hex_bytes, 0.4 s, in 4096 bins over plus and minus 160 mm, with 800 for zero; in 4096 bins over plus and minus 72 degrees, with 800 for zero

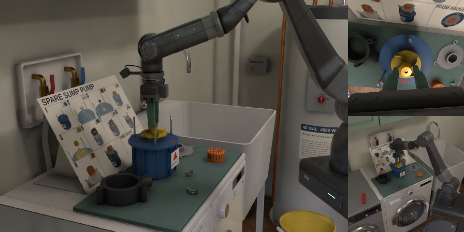R -64 354 1222, 0 100 0, 20 0 98, 33. Camera 530, 0 27 96, 100 1 0

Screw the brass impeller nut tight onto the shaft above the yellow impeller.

7FD80480080380429CB45
